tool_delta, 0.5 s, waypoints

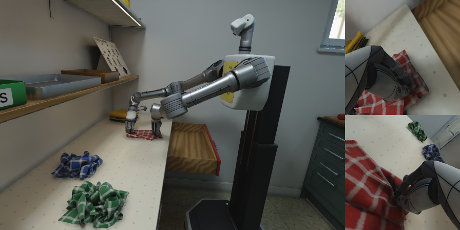R -261 488 1278, -7 99 -10, 0 -11 -99, 0, tips 19 51 132, 29 60 136, 6 59 136, -12 53 132. L -76 487 1268, 0 100 3, 14 3 -99, 3, tips 17 -41 134, 25 -60 136, 6 -60 135, -11 -61 132. Base. Camera 1313, 2 26 97, 100 -7 0

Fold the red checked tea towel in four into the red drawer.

R499500502500500500500t503530483i492477489m500488494r500500500 L500500502500500500501t500500500i499499500m500500500r500500500 B500500500
